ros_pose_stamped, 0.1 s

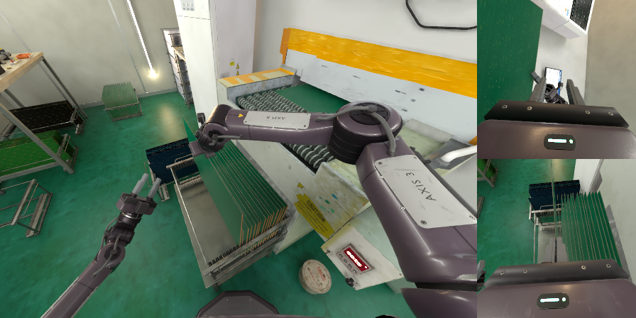R 639 131 886, 61 32 -73, 47 -88 0, 1. L 515 305 854, 75 -43 50, -25 51 82, 40. Base. Head -2 44. Camera 138 0 1319, 71 -2 -70, -3 -100 0
right_pose: {position: {x: 0.6392, y: 0.1306, z: 0.8861}, orientation: {x: -0.901, y: -0.226, z: -0.359, w: 0.089}}
right_gripper: {position: 0.0014}
left_pose: {position: {x: 0.5145, y: 0.3049, z: 0.8543}, orientation: {x: 0.387, y: 0.316, z: 0.308, w: 0.809}}
left_gripper: {position: 0.0404}
base: {forward: 0.0000, left: 0.0000, turn_left: 0.000}
head: {pan: -0.030, tilt: 0.771}

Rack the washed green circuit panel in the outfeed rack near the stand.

right_pose: {position: {x: 0.6371, y: 0.1296, z: 0.8723}, orientation: {x: -0.902, y: -0.226, z: -0.357, w: 0.088}}
right_gripper: {position: 0.0000}
left_pose: {position: {x: 0.5137, y: 0.3047, z: 0.8548}, orientation: {x: 0.387, y: 0.316, z: 0.309, w: 0.810}}
left_gripper: {position: 0.0410}
